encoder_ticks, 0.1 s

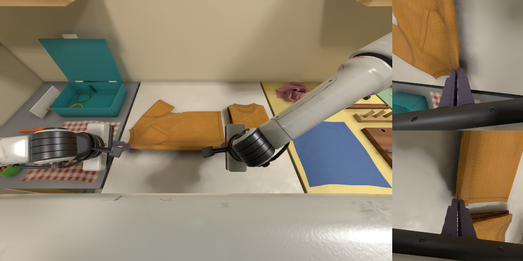R joints 107 21 -132 137 -130 68 37, 362 -111 853, 43 0 -90, 90 -1 43, 3. L joints 96 76 -125 143 -140 65 -10, 365 277 854, 43 -1 -90, -90 1 -43, 4. Torso joints 367. Base. Head 0 57. Camera 140 0 1322, 54 0 -84, 0 -100 0
3267,2287,552,3605,568,2819,2473,3,3140,2913,623,3674,455,2783,1933,4,367,0,0,2048,2048,2699

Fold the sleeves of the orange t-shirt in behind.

3234,2269,535,3611,546,2822,2506,0,3070,2921,644,3679,429,2785,1938,0,368,0,0,2048,2048,2700
